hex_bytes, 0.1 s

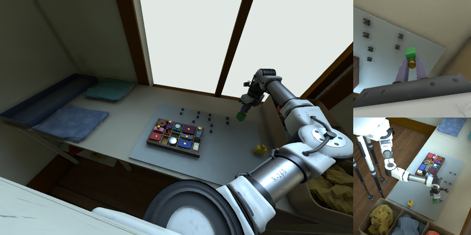R 400 492 500, 0 100 0, 94 0 33, 19. Base. Camera 620, 0 74 68, 100 0 0

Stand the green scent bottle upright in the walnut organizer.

8316D07427F4804755FFF800800800
